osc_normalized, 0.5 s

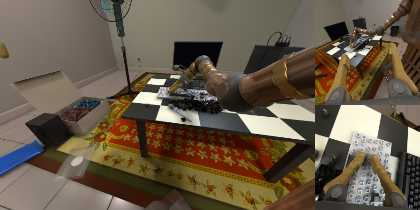R 581 -429 445, 52 42 -74, 71 -70 10, 15. L 453 104 691, -20 -97 -12, -98 19 12, 100. Camera 139 -48 700, 71 -46 -53, -54 -84 0

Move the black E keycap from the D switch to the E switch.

[-0.007, 0.006, 0.005, -0.181, -0.197, 0.001, 0.84, 0.000, 0.000, 0.000, 0.000, 0.000, 0.000, -1.00]
